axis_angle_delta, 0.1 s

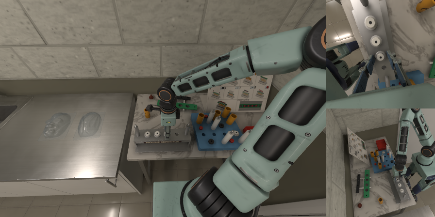R 332 101 103, 0 0 -100, 100 0 0, 46. Base. Camera -1 132 647, 68 -2 -74, -3 -100 0

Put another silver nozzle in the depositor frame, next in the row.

position: 0.0 0.0 0.0; gripper: 4.8
